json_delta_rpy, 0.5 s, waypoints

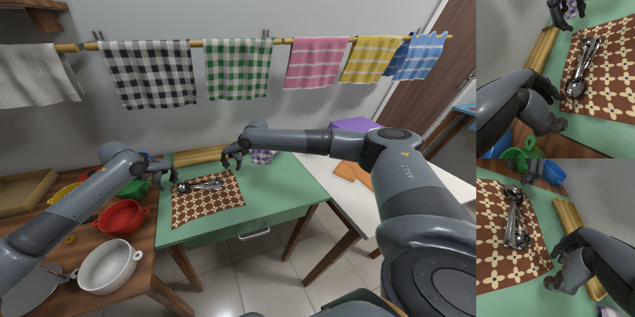R 646 -157 829, -5 -3 -100, 70 71 -6, 36, tips 17 20 124, 26 73 125, 6 73 124, -13 40 67. L 623 117 831, -4 5 -100, -67 74 6, 37, tips 17 -20 123, 26 -73 125, 6 -74 125, -13 -40 67. Base. Head -17 40. Camera 132 -25 1320, 73 -23 -64, -30 -95 0

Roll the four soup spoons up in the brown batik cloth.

{"right": {"position": {"x": 3.1, "y": -0.3, "z": -0.8}, "rotation": {"roll": -0.4, "pitch": 0.1, "yaw": 0.5}, "thumb": {"thumb_x": 0.1, "thumb_y": -0.6, "thumb_z": 0.0}, "index": {"index_x": 0.2, "index_y": 0.4, "index_z": 0.0}, "middle": {"middle_x": 0.0, "middle_y": 0.6, "middle_z": 0.0}, "ring": {"ring_x": 0.0, "ring_y": 0.0, "ring_z": -1.0}}, "left": {"position": {"x": 2.2, "y": -0.2, "z": 0.0}, "rotation": {"roll": 0.1, "pitch": -0.3, "yaw": -0.7}, "grip": 0.39, "thumb": {"thumb_x": -0.1, "thumb_y": 0.3, "thumb_z": 0.0}, "index": {"index_x": 0.1, "index_y": 0.1, "index_z": 0.0}, "middle": {"middle_x": 0.0, "middle_y": 0.0, "middle_z": -0.6}, "ring": {"ring_x": 0.0, "ring_y": 0.4, "ring_z": -0.1}}}
